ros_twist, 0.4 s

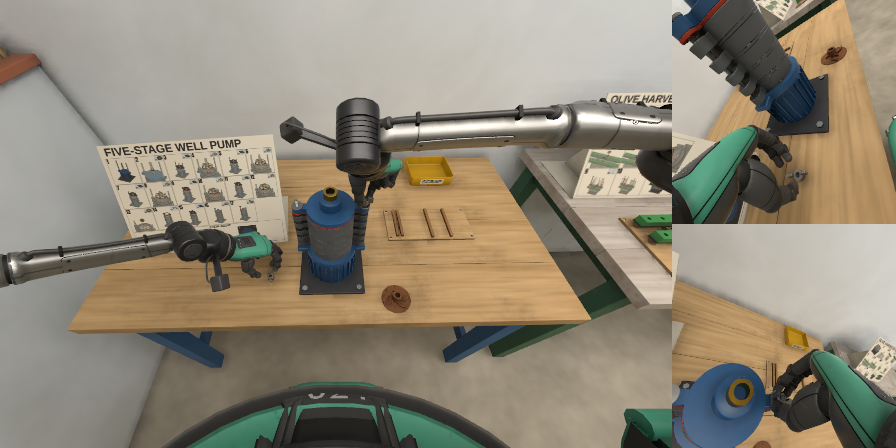R 451 -53 269, 0 0 -100, 91 -41 0, 8, tips 15 34 124, 23 54 125, 6 59 125, -10 43 56, -22 42 51. L 408 179 51, -1 0 -100, -58 81 0, 28, tips 15 -25 125, 24 -68 125, 6 -68 125, -10 -40 66, -22 -39 60. Base. Head 0 49. Camera 97 0 624, 63 0 -78, 0 -100 0

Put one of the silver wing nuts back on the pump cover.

right_twist: {linear: {x: -0.003, y: 0.000, z: 0.001}, angular: {x: 0.00, y: 0.00, z: -0.55}}
right_gripper: {position: 0.000}
right_thumb: {thumb_x: 0.000, thumb_y: 0.000, thumb_z: 0.000}
right_index: {index_x: 0.000, index_y: 0.000, index_z: 0.000}
right_middle: {middle_x: 0.000, middle_y: 0.000, middle_z: 0.000}
right_ring: {ring_x: 0.000, ring_y: 0.000, ring_z: 0.000}
right_little: {little_x: 0.000, little_y: 0.000, little_z: 0.000}
left_twist: {linear: {x: 0.000, y: 0.000, z: 0.000}, angular: {x: 0.00, y: 0.00, z: 0.00}}
left_gripper: {position: 0.027}
left_thumb: {thumb_x: 0.000, thumb_y: 0.000, thumb_z: 0.000}
left_index: {index_x: 0.000, index_y: 0.000, index_z: 0.000}
left_middle: {middle_x: 0.000, middle_y: 0.000, middle_z: 0.000}
left_ring: {ring_x: 0.000, ring_y: 0.000, ring_z: 0.000}
left_little: {little_x: 0.000, little_y: 0.000, little_z: 0.000}
cmd_vel: {linear: {x: 0.000, y: 0.000}, angular: {z: 0.000}}
head: {pan: 0.00, tilt: 0.00}
